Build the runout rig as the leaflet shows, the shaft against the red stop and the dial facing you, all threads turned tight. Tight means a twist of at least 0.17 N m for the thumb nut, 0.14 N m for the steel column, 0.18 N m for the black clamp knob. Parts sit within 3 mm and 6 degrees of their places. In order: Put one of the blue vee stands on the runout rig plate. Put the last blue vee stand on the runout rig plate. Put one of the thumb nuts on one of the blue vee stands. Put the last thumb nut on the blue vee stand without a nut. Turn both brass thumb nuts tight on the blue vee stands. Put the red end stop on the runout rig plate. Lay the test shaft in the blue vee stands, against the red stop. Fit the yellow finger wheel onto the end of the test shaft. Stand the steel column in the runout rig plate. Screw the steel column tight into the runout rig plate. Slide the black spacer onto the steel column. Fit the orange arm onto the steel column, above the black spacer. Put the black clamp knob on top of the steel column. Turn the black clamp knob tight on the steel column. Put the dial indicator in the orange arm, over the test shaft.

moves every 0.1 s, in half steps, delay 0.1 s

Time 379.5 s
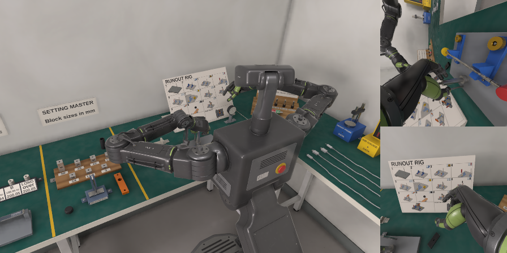C535 R558669573437577486477499597033t515514624i515580626m506543574r490540566l479539559e665644529 L518696523489574566401499484027t515474624i524432625m506432625r490460566l479461560e442659442

hold
hold
hold
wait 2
L496498498
hold
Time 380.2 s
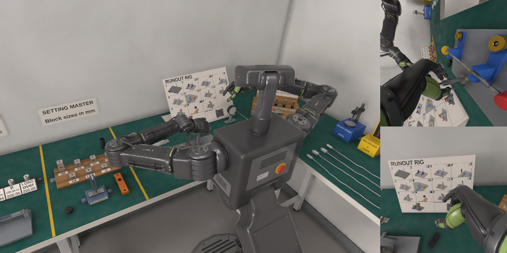C535 R558669573437577486477499597033t515514624i515580626m506543574r490540566l479539559e665644529 L518695523486571569402500480027t515474624i524432625m506432625r490460566l479461560e442662441

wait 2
Lt500495500i500505500m500504500
hold
Li500505500m500504500
Lt500496500i500505500m500504500
Lt500496500i500505500m500504500
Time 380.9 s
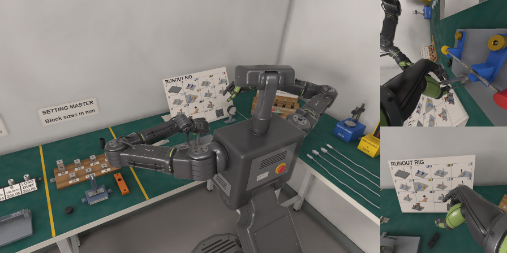C535 R558669573437577486477499597033t515514624i515580626m506543574r490540566l479539559e665644529 L518695523486571569402500480018t515469624i524437625m506436625r490460566l479461560e442662440

Lt500496500i499505500m500504500
Lt500496500i499500500m500505500
Lt500496499i499504499m500501500
L499498498t502481493i498511496m499508496r500500498l500500498
Lt503473488i497516494m499512493r500500497l501500497
L499498498500506500500
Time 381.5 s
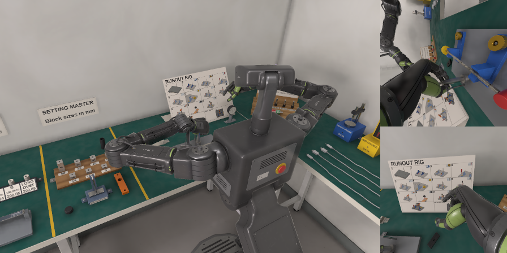C535 R558669573437577486477499597033t515514624i515580626m506543574r490540566l479539559e665644529 L518695523486571569402500480010t515465624i524440626m506440625r490460565l478461559e442662440

L498500497500522500500t503474489i497516494m500512494r500500497l501499497e493486490
L495500496500532500500r500500497
L495500496500536500500t503473488i498517493m499513494l500500498
L495500496500538500500t503469485i497519492m499515492r500500497l500500498
L493500497500538500500t504466483i496520492m499516492l500500498
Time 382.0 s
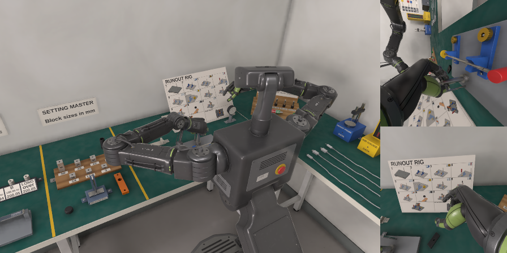C535 R559669573437577486477499597033t515514624i515580626m506543574r490540566l479539559e665645529 L518695523501571571400500501009t515464624i524441626m507441625r490460561l479460555e441658439

L495500496500538500500t504464481i496521491m499517491r500499497l500499498
L495500496501538502500l500499498
L495500496500538500500
L495500496500538500500i491515493m497518490r499499499l500499498
L496500498501538502500
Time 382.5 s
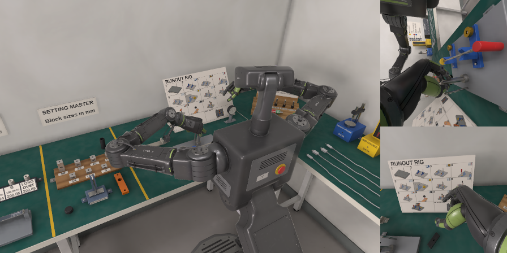C535 R558669573437577486477499597033t515514624i515580626m506543574r490540566l479539559e665645529 L517695523528571565408501539006t516464624i530446624m508441625r490459557l478459552e442663441

L496498498501538502500
L497498499503538501500t505465482i494516493m497519489r500499499
L498498501502538499500
L500498500500530500500
L499498498501516502500
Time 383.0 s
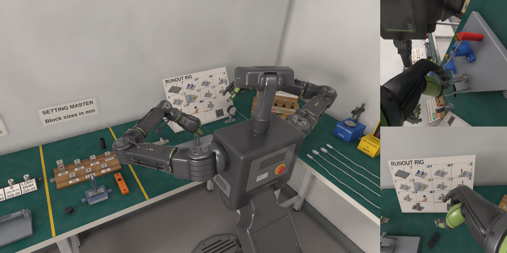C535 R558669573437577486477499597033t515514624i515580626m506543574r490540566l479539559e665645529 L517695523549570551427501568006t517463624i527445625m511440626r490458556l478459551e446667450

Lt504465482m494521488r500499500
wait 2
Lt502478491i496509496m497513493
Lt500496499i499501500m499502499
Lt500502500i500498500m500498500
Lt500504500i501496500m501496500
Lt500507500i501491500m501493500r500501501l500501501
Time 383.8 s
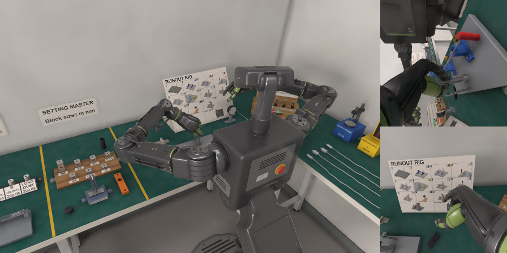C535 R558669573437577486477499597033t515514624i515580626m506543574r490540566l479539559e665645529 L517695523550571550430500571009t517465624i527443625m509439626r490457556l478458551e448667452

Lt499509500i499489500m499492499r500502503
Li498493500m497496499r500502507l500501504
Lt499503500i497497500r500500505l501501504
L501498497500492500500t499500500m498501500r500501503l501501506
L501500494500472500500i498500500m499501500r500500502e485494469
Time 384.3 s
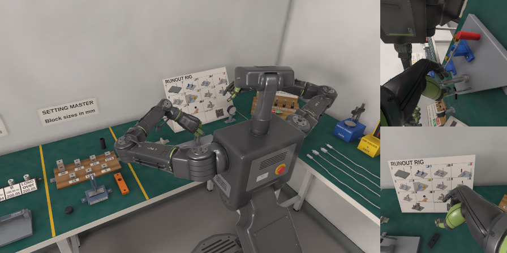C535 R559669573437577486477499597033t515514624i515580626m506543574r490540566l479539559e665645529 L517695523551571550430500571027t516474624i526433625m508431625r490459562l478460554e448667452

L504500492500456500500r500500502l500501504
L504498492500450500500r500500502l500500502
L504498492500450500500r500500502e480478458
L504498495500450500500
L505498497500450500500r500501501
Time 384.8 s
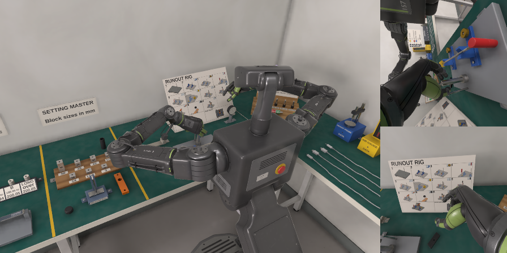C535 R558669572437577486477499597033t515514624i515580626m506543574r490540566l479539559e665645529 L517696523528571564408500540026t515474624i524433625m507432625r490459565l478461559e443663442

L507498496502452499500r500501501
L507498496502454499500
L507498496500454500500e503502505
L506496498500454500500e505528511
L506498501501452497500
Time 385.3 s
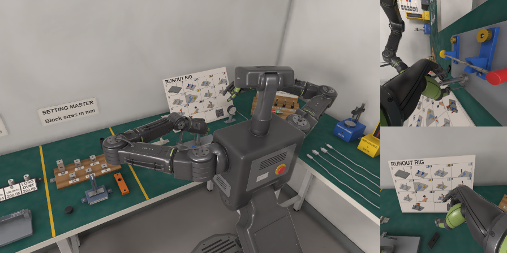C535 R558669573437577486477499597033t515514624i515580626m506543574r490540566l479539559e665645529 L518696523496571570400499496026t515474624i524433625m507432625r490460566l478461559e441658439

L504498502502450499500
L501494502502466499500
hold
hold
hold
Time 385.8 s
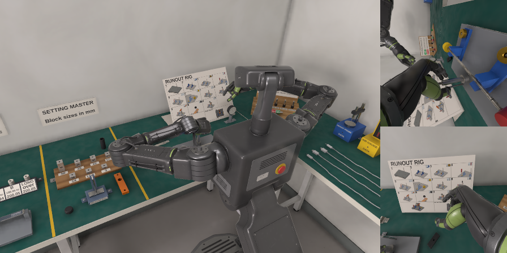C535 R559669573437577486477499597033t515514624i515580626m506543574r490540566l479539559e665645529 L518696523475571566407500464026t515474624i524433625m507432625r490460566l478461559e444665444

hold
Lt500496500i500503500m500504500
hold
Li500503500m500505500
Lt500497500i500504500m500505500
Lt500497500m500505500
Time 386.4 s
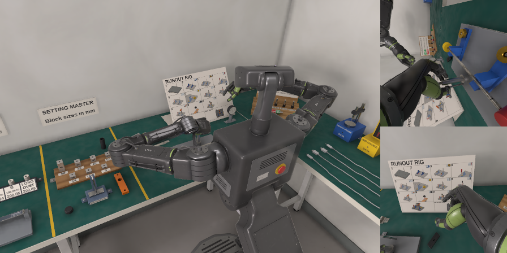C535 R558669573437577486477499597033t515514624i515580626m506543574r490540566l479539559e665645529 L518696523475571566407500464020t515471624i524435625m507435625r490460566l478461559e444665444

Li500504500m500505500
Lt499497500i500504500m499500500
Lt499497500i500504500
Lt500496500i500499500
Lt501490496i499505498m500507497r500500499
Lt503476490i497513495m500514494r500500497l500500497
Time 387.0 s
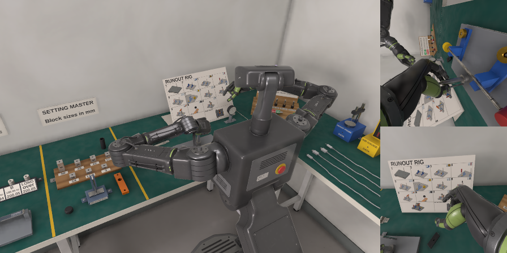C535 R559669573437577486477499597033t515514624i515580626m506543574r490540566l479539559e665645529 L518696523475571566407500464013t515467624i524439626m506439625r490460566l478461559e444665444

L501498497t505465482i496520492m499520490l501500497
Lt503472488i497516494m499515493r500500497
L498498497500514500500t503477490i498513495m500512494r500500497l501499498
L497498495501530502500m501511495l501499498
L494498494500536500500r500500497l500500498
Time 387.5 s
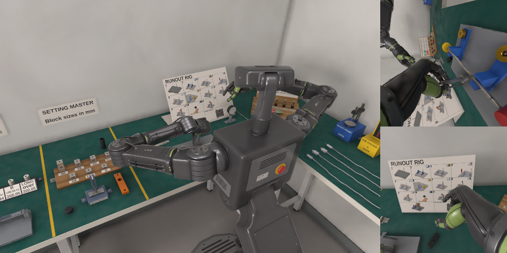C535 R558669573437577486477499597033t515514624i515580626m506543574r490540566l479539559e665645529 L518696523478571567405500468008t515465624i523441625m505442625r490460562l479461556e443664443

L496500493500538500500t502474488i497515494m499513493r500500497l500500498
L496500493500538500500t502471486i497518492m499516491l500500498
L497500495499536498500t502469484i497520491m499518490r500499497l500499498
L495500496500536500500l500499498
L495500496500538500500
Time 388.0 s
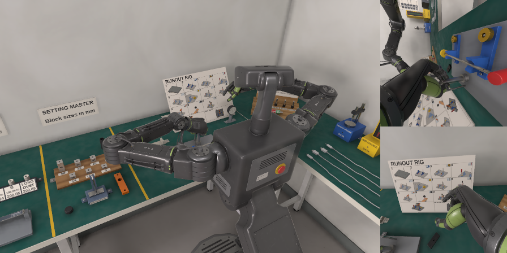C535 R558669573437577486477499597033t515514624i515580626m506543574r490540566l479539559e665645529 L517695523501571571400500502007t518463623i524440625m506441626r490460558l479460553e441656439

L497500495500540500500t500471485r499499499l500499499
L497500495500540500500
L497500495500540500500
L498500494500540500500t498472486i495521491m499518488r500498499
L499500496500538500500
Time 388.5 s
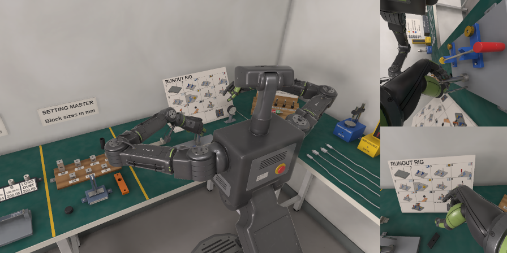C535 R558669573437577486477499597033t515514624i515580626m506543574r490540566l479539559e665645529 L517695524526571566407500536006t520461622i525439625m505441626r490459556l478458551e442662441

L498500494500538500500t496473487
L498502494500526500500
Lt497470485i497514494m494520488
Li498510496
hold
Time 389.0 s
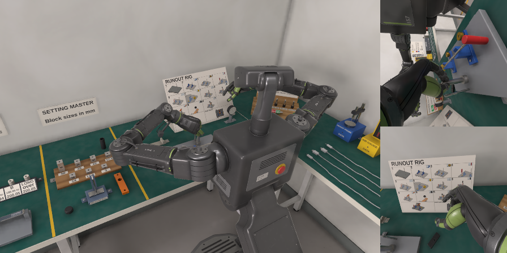C535 R558669572437577486477499597033t515514624i515580626m506543574r490540566l479539559e665645529 L517695522542571557419501558005t517463623i523446623m510441625r490457556l478458551e445665446

Lt500475489i498507497m498517491
Lt500490497i499503499m500507497
Lt501501500i500499500m501499500
Lt500503500i500497500m499497500
Lt500505500i501495500m500496500
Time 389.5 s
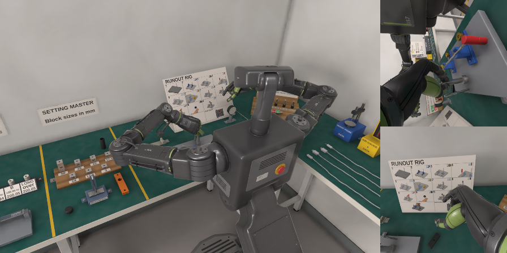C535 R558669572437577486477499597033t515514624i515580626m506543574r490540566l479539559e665645529 L517695522542571557419501558006t517464623i523446623m508440626r490457556l478458551e445665447

L504498502t499508500i501489501m499493499r500501502l500500502
Lt498509501i501487502r500502506l500501503
Lt498506501i500488502m499497500r500501505l501503505
L498498497501498502500t499502501i500496501m499500500r500503505l501502505
L499500496501482502500i499501500r500502504l500500503
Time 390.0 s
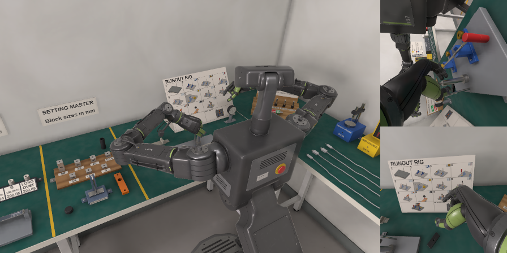C535 R559669573437577486477499597033t515514624i515580626m506543574r490540566l479539559e665645529 L518695523542571557419501558025t516473624i524434625m508432625r490459559l478459553e445665447

L504500495500464500500l500500503e485482469
L506500494500456500500r500500502
L504498495500454500500l501501502
L504498495500454500500r500499501
L505498497500454500500r500499501
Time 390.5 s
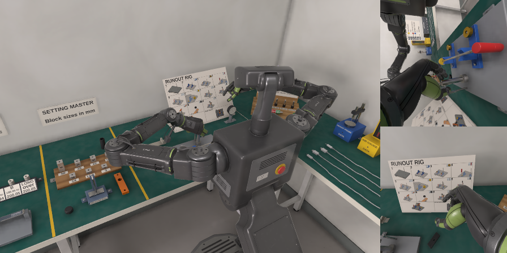C535 R558669573437577486477499597033t515514624i515580626m506543574r490540566l479539559e665645529 L517696523521571567405500530026t515474624i523433625m507433625r490461565l479461559e442661440

L507498496500454500500
L507498496500456500500e502500503
L508496497499456498500
L504496499501454497500
L503496501502468499500
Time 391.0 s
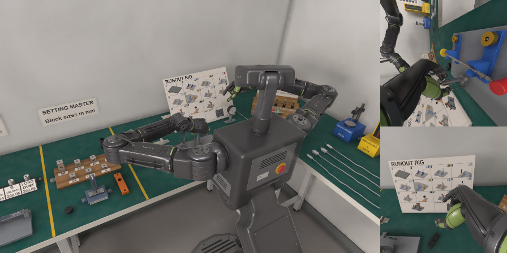C535 R558669573437577486477499597033t515514624i515580626m506543574r490540566l479539559e665644529 L518696523491571570401499488026t515474624i523433625m507433625r490460566l479461559e441657440

L500496500502486499500
hold
hold
Lt500496500i500502500m500503500
Lt500495500i500504500m500505500
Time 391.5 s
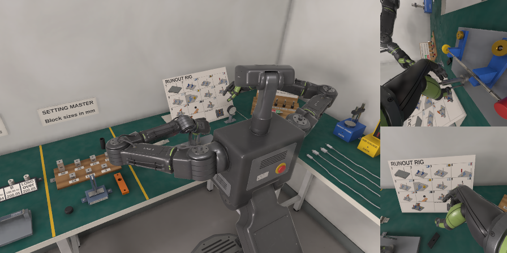C535 R558669573437577486477499597033t515514624i515580626m506543574r490540566l479539559e665644529 L518696523482571568404500474026t515474624i523433625m507433625r490460566l479461559e442661442

Lt500495500
Lt500495500i500504500m500505500
Lt500496500i500504500m500505500
Lt500496500i500504500m500505500
Lt499500500i500504500m499500500
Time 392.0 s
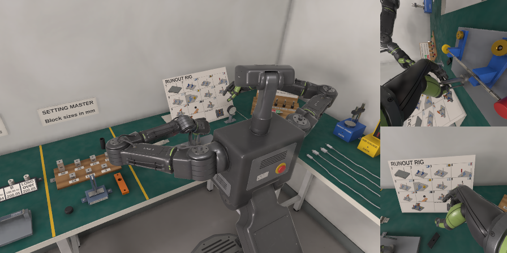C535 R558669573437577486477499597033t515514624i515580626m506543574r490540566l479539559e665644529 L518696523482571568404500474013t515467625i523439625m507439626r490460566l479461559e442661442

Lt500496499i500501500m499502499
Lt502481493i499507497m499509495r500500499l500500499
Lt503471488i498512495m499515493r500500497l500500497
Ll501500497
L498498497501514502500t503474489r500500497
L497498495501530502500m500513494r500500497l501499497
L495498496500536500500i498512496
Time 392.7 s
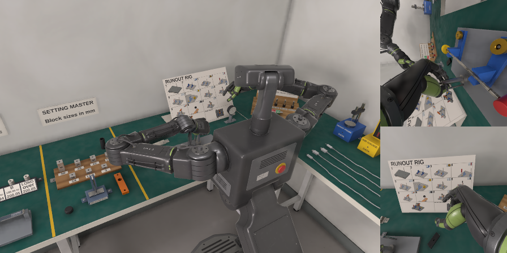C535 R558669573437577486477499597033t515514624i515580626m506543574r490540566l479539559e665644529 L518696523484571569403500478008t515464624i523440625m505441625r490460563l479461557e442660441

L495500496499536498500t502475489r500500497
L495500496500536500500t502472487i498515494m500515492r500500497l500500498
L495500496500538500500t502470485i497518493m499517491l500500498
L497500495500538500500t501467483i497520491m499519489r500499498
L498500497500538500500l500499498
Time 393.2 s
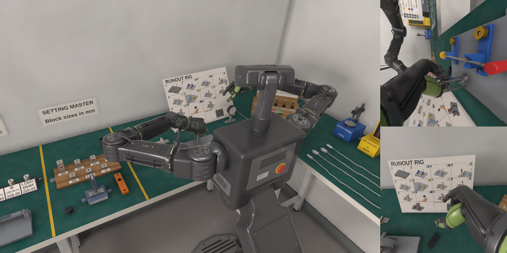C535 R558669573437577486477499597033t515514624i515580626m506543574r490540566l479539559e665644529 L517695523508571570401500511007t518462623i524439625m506441626r491460558l479460553e441654439

L499498498500538500500t501469484m502519489r499499499
L499498498500540500500t500469484r499499499
L499498498502540499500
L501498497502538499500t498471485m501520487r500499499l500499500
L501498497501538502500
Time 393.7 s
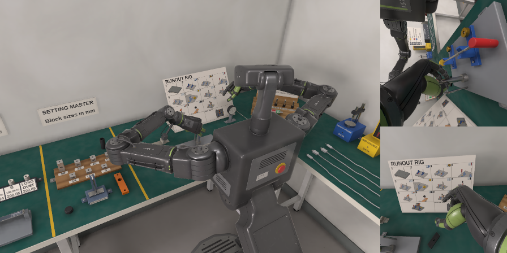C535 R558669573437577486477499597033t515514624i515580626m506543574r490540566l479539559e665644529 L517695524532571563411501545004t519460622i526440625m503441626r490459557l479459551e443661443

L501498497501540502500t496473486i494520491r500499499
L501500494500528500500t494473486m499519488r500499499
Lm498521487
L503500493
Lt495473487i497519492m502523485
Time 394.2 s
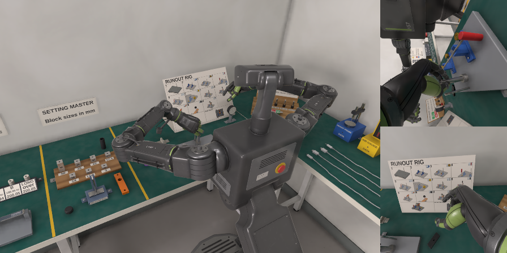C535 R558669573437577486477499597033t515514624i515580626m506543574r490540566l479539559e666644529 L517695524546571553425500566005t520460622i524440625m504441627r490458556l478458551e446664450

Lt498477490i498515494m503521487
Lt498490497i499506498m501509496
Lt499500500i499499500m499499500
Lt499502499i500496500m499497500
Lt499503499i500494500m499495499
Lt498508500i500490500m501491498r500500503l500502502
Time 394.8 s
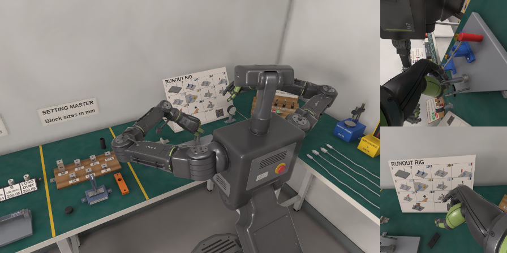C535 R558669572437577486477499597033t515514624i515580626m506543574r490540566l479539559e666644529 L517695523547571553425500566009t519463623i523440624m502439627r490457556l478458551e446664450

Lt496511501i500494501m503493499r500501504l501503503
Lt495511502i500498501m503497500r500502507l500502505
Lt497506502i500501501m503500500
L501500497500484500500t499501501i500501500r500500504l500500503
L504502495500462500500r500500502e481488464
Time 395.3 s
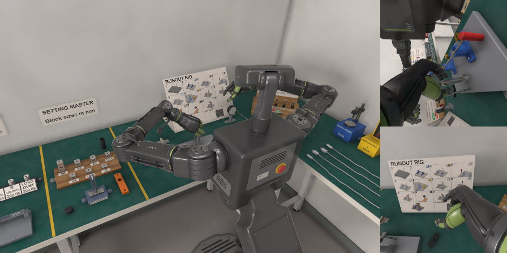C535 R559669573437577486477499597033t515514624i515580626m506543574r490540566l479539559e666644529 L517695523546571553424500565028t515476624i524433625m505432626r490459563l478461556e446664450

L504500492500452500500r500500502l501500502
L504498492501450502500t500499500i500499500
L504496495501450502500r500500502l500500502
L504498495500450500500
L505498497501452497500m500501500l500500501
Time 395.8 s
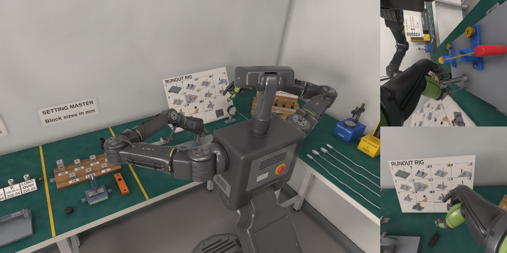C535 R558669572437577486477499597033t515514624i515580626m506543574r490540566l479539559e665645529 L517696523517571568403499525027t515474624i524433625m506432626r490459566l479461559e442659441

L507498496501456497500
Re498500501 L507498496500458500500r500501500e502492506
L508498497500456500500e507524514
Re498500501 L506496498500452500500
L504494502502450499500
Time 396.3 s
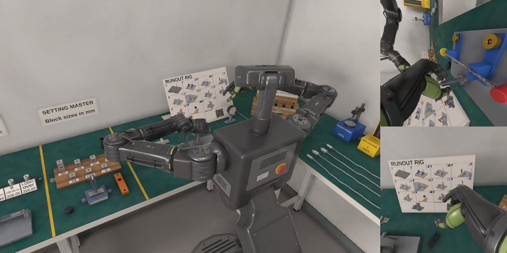C535 R558669573437577486477499597033t515514624i515580626m506543574r490540566l479539559e665644529 L518696523487571569402499483026t515474624i524432625m506433626r490460566l479461559e441655440

L502496503502456499500
L501492502502476499500
hold
hold
Lt500496500i500503500m500504500
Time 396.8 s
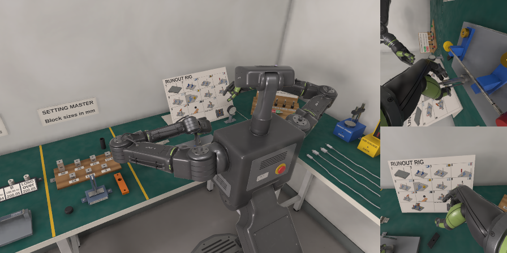C535 R559669573437577486477499597033t515514624i515580626m506543574r490540566l479539559e665645529 L518695523471571564409500459026t515474624i524432625m506433626r490460566l479461559e444662447

Lt500495500i500504500m500506500
Lt500495500i500504500
Lt500495500i500504500m500506500
Lt500495500i500504500m500506500
Lt500495500i500504500m500506500
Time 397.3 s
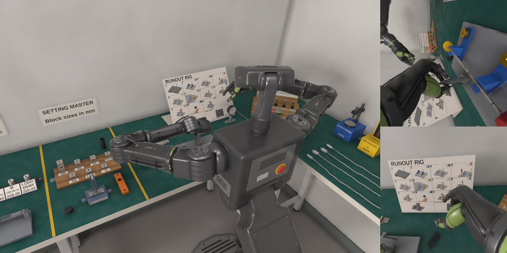C535 R558669573437577486477499597033t515514624i515580626m506543574r490540566l479539559e665645529 L518696523471571564409500459014t515468625i524437625m506440626r490460566l479461559e444662447

Lt500500499i500505500m500501499
Li500503500
Lt501486496i499505498m500508496r500500499l500500499
Lt503472489i498511495m499515493r500500497l501500498
Lt503470488i498512495m499516493l501500497
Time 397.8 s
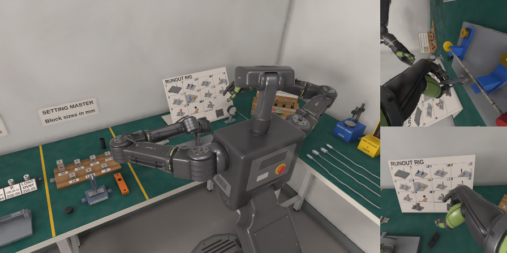C535 R559669573437577486477499597033t515514624i515580626m506543574r490540566l479539559e665645529 L518696523471571564409500459010t515466624i524441625m506442625r490460566l478461559e444662447

L497500495500512500500t503472488r500500497
L497500495500528500500r500500497l501500497
L496500493500536500500t503472488i497513495m499515492r500500497
L496500493500538500500t503469485i497516493m499517490r500500497l500500498
L497500495500538500500t503466483i497518492m499519489r500500497l500500498
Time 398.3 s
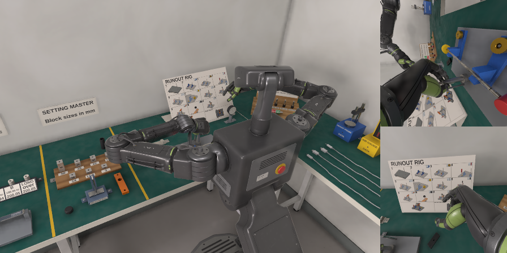C535 R558669573437577486477499597033t515514624i515580626m506543574r490540566l479539559e665645529 L518695523485571569402500479008t516464624i523440625m505443626r491460561l479461555e442658442

L497500495500538500500t503465482i497519492m501520489l500500498
L496500498500536500500m500521488r500499498l500499498
L497502495500536500500
L497502495500538500500
L497502495498540501500t499467483i496521491r499499499l500499499
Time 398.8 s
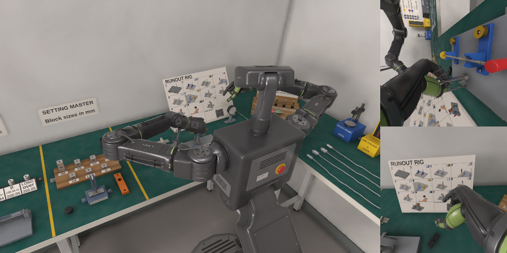C535 R558669573437577486477499597033t515514624i515580626m506543574r490540566l479539559e665645529 L517695524509570571401500512006t519462623i525439626m507443627r491460558l479460552e441652439

L498502494498540501500
L498502494499540498500t497469485i495523490l500499499
L498502494499540498500r500499499l500499499
L500502493500540500500
L499502491500528500500t494471486r500499499
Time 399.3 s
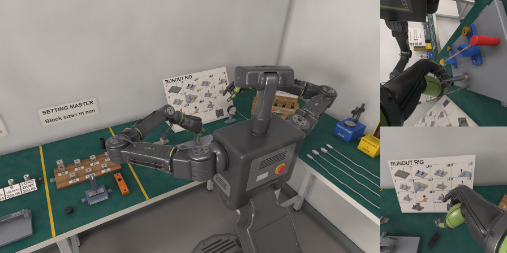C535 R558669573437577486477499597033t515514624i515580626m506543574r490540566l479539559e665645529 L517695524533571563411500546005t522460622i527438626m507443627r490459557l478458551e443660443

L501504490500514500500
hold
Lt492472486r500499500
Lt493476489i494520492m498517490
Lt496490496i497508497m499508496
Lt500501500i500499500m500499500r500501500
L503502491t500503500i501497500m500497500
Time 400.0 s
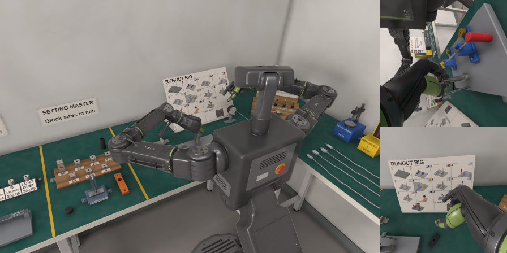C535 R558669573437577486477499597033t515514624i515580626m506543574r490540566l479539559e665645529 L517695524538570560415500553005t523460622i526437626m507442628r490457556l478458551e444661446

Lt500504500i501495500m500495499
Lt497510501i500492500m500487498r500501503l500501503
Lt494512501i498497499m500489497r500501504
Lt493512501m500495498r499499505l501502506
Lt495504501i498502500m499502499r500501506l500501503
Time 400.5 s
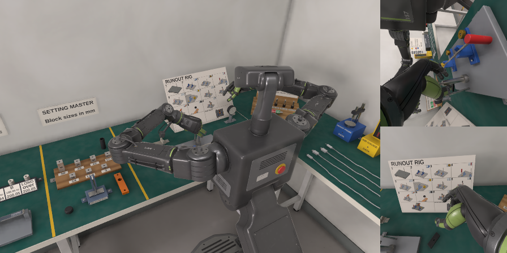C535 R558669573437577486477499597033t515514624i515580626m506543574r490540566l479539559e665645529 L517695523538571560416500554028t519473624i525431625m507429626r490459559l478459553e444662446

L501498497500482500500t498499501e493488486
L504498495498462501500l500500502
L504496492501452502500m500501500r500500502
L504498492501450502500
L504498495500454500500l500500502e493452486
